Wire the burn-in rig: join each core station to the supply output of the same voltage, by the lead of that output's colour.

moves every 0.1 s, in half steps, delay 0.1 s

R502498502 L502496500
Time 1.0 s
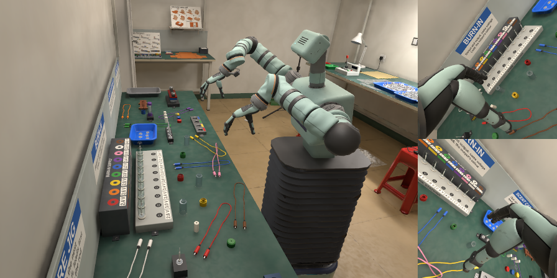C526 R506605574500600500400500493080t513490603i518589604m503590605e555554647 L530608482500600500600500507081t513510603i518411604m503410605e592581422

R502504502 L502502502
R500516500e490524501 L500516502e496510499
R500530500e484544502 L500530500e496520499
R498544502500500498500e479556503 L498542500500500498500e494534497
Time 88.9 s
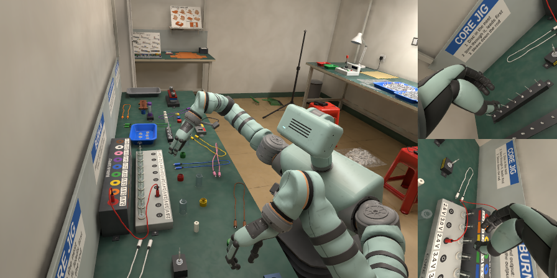C526 R474626475466593514455497411026t513520604i519558605m506559606e522609555 L521625357500600500595500532021t512478605i520444605m505444606e588630329

B507525463
B509533451
B510535448
B509531454
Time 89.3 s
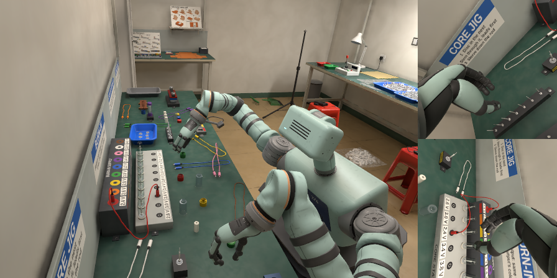C526 R479626482468593519443497418026t513520604i519558605m506559606e537609555 L510626358500600500598500519021t512478605i520444605m505444606e572630322

B506521469
B502508487
hold
hold
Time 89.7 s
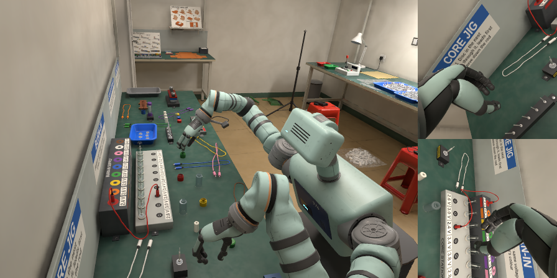C526 R481626485469593520439497421026t513520604i519558605m506559606e544609555 L505625359500600500599500513021t512478605i520444605m505444606e565629320

hold
hold
hold
hold
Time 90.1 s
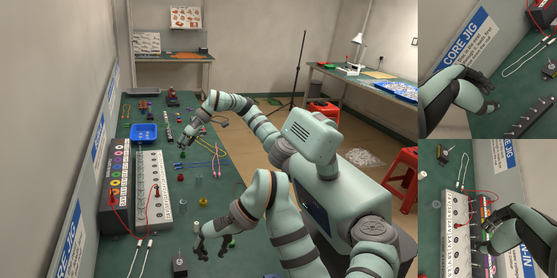C526 R481626485469593520439497421026t513520604i519558605m506559606e544609555 L505625359500600500599500513021t512478605i520444605m505444606e565630320

hold
R495504489498506500500t500502500i501498500m500497500 L494498503504498499500t500502500i500497500m500498500
R485516472494512497500t500503500i500498500m500498499 L481498504512494498500t500504500i500495500m500496500
R472530448491520495500t500501500i500498500m500498500 L465500504521488495500
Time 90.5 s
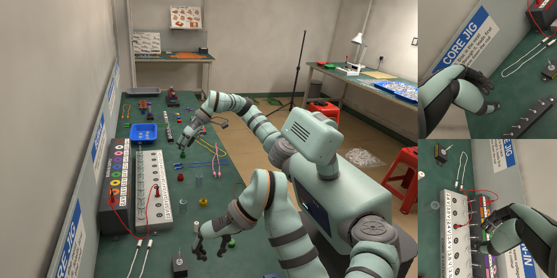C526 R479628483471594520435496424023t513522604i520557605m506557605e541609553 L503625360501600504599498515025t512479605i520442605m505442606e564630321

R462540431489528493500t500502500m500498500 L453502508527484491500
R458546420487534492500t500505499i500497499m500496499 L446502509531482492500
R458550416485536494500t500501500i501500500m499500500 L446500511533480492500e461516535
R458550416485536494500t500499500i500501500m500501500 L444500511535478490500
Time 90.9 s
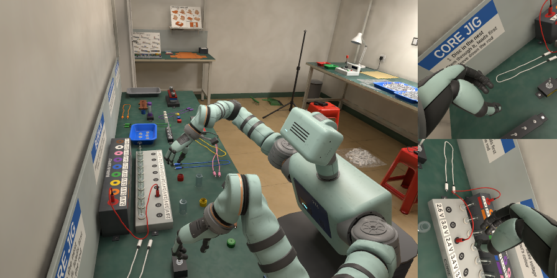C526 R470639466481597517419494442017t513525604i520555605m505554605e525610540 L492626363507596527595486527029t512482605i520439605m505440606e557631327

R456550416485536494500t500498501 L444502511535478490500
R456550416485536494500 L444502511533480492500
R456550416485536494500 L446502511533480492500
R454552416485536494500e452518401 L446502511535480492500
